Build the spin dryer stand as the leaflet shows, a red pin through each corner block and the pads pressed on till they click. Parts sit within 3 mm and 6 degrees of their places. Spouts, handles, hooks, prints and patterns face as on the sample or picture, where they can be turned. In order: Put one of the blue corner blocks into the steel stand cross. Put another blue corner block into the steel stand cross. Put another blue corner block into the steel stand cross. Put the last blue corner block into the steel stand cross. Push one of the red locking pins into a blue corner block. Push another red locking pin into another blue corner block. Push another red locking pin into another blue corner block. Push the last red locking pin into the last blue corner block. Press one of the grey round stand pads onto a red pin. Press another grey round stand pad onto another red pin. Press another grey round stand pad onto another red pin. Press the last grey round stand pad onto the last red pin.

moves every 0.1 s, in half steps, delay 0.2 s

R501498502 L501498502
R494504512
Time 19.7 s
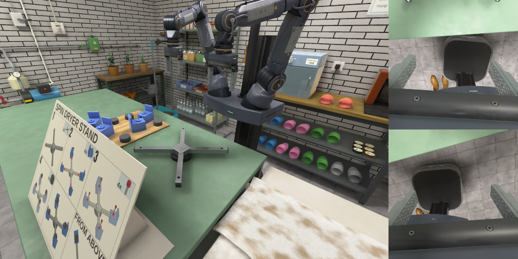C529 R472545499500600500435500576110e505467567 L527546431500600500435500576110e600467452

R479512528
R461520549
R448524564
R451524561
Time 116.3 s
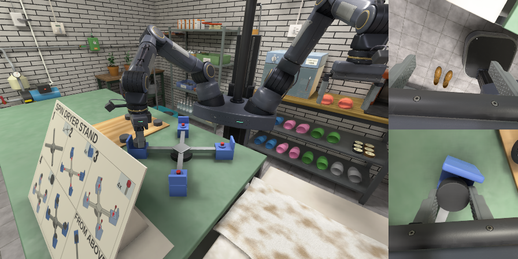C529 R449592391498600498457501590044e452506466 L617546383500600500408500539110e631467457

R503538504
R501548504
R501550504
R501546504
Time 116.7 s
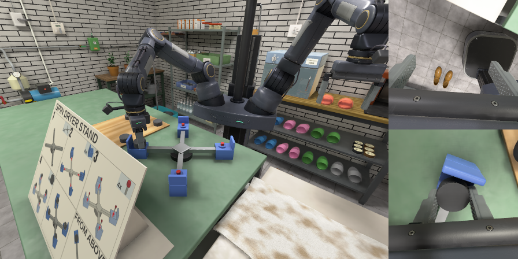C529 R449592391500600500457500590044e452507465 L618546383500600500408500539110e631466457

R501530504
R501510504
R501500504e495502505
R503492504
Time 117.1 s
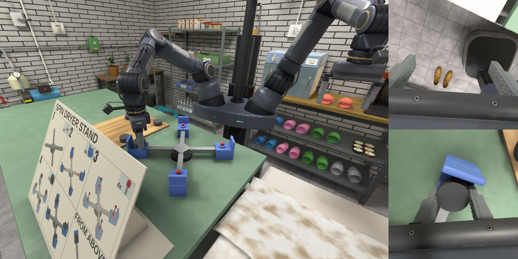C529 R449592391499600499457500590044e453507465 L618546383500600500408500539110e631467457

R503490504
hold
hold
hold
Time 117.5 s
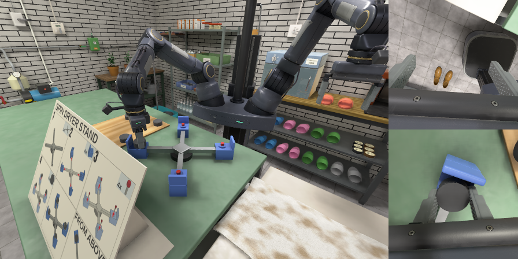C529 R449592391500600500457500590044e452506466 L617546383500600500408500539110e631467457

R500496502
R500498502500500500512
hold
R500498502
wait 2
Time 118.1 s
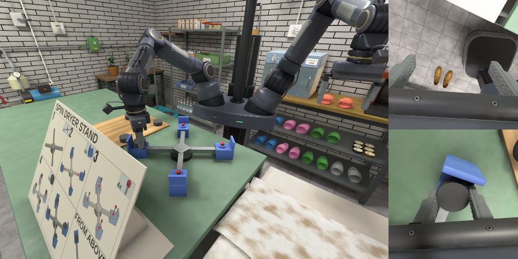C529 R449592391500600500457500590044e452506466 L617546383500600500408500539110e631466457

hold
hold
hold
R501480504500496500500
R497458507498492502505
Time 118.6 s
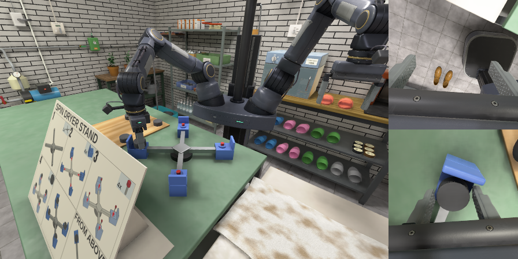C529 R449592391500600500457500590056e452506465 L617546383500600500408500539110e631466457

R483438517497484505500
R463434535495476509500
R441448557495468509500
R427472572493466509500e479474579
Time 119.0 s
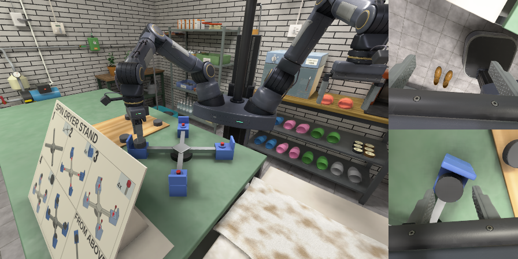C529 R445581395497600498448500585061e452500471 L617546383500600500408500539110e631466457

R420498577493466509500e474486582
R424516574493466509500
R443542557493468507500
R463560535493472505500
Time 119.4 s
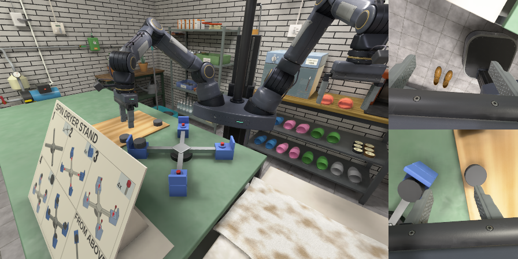C529 R429579409491599491428500570061e448496488 L617546383500600500408500539110e631467457

R484558515495480505500
R495542505497488505500
R500520502498494502500
hold
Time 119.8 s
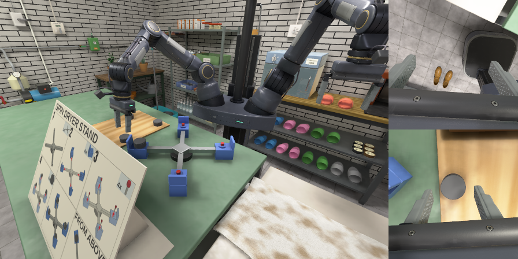C529 R424591414490598486418500558061e445499491 L617546383500600500408500539110e631467457

hold
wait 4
R502496502
hold
hold
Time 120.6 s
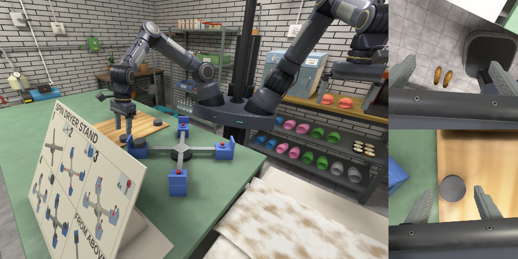C529 R424591414490598486418500557061e445499492 L617546383500600500408500539110e631467457

hold
R502522500
R502544500
R504552501500500498500
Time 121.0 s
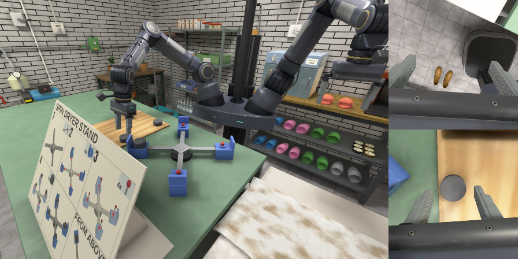C529 R425592414489598486418499557061e444499491 L617546383500600500408500539110e631467457

R502540502
R501522504e489518498
hold
R500498502
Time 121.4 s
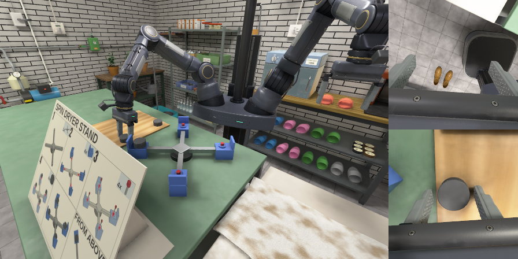C529 R425601414490599486418500557061e442504489 L617546383500600500408500539110e631467457

R502498500500500500460
R502498500500500500460
R500498502500500500460
R500498502
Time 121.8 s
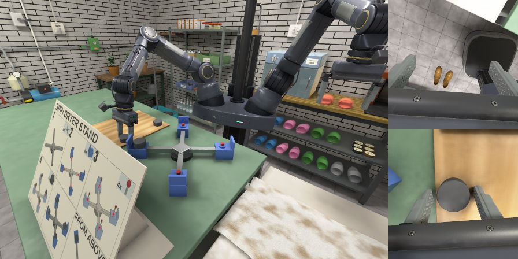C529 R425601414490599486418500557061e442504489 L617546383500600500408500539110e631467457

hold
R502500500500500500460
R500500502500500500490
R500500502500500500490
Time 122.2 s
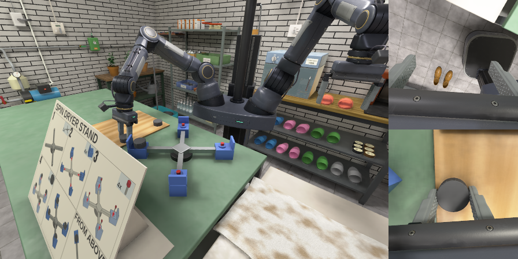C529 R425601414490599486418500557045e442504489 L617546383500600500408500539110e631467457

R500500502500500500490
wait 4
R502478502498498500500
R504452499
R511422492498496502500
R523408480496494503500
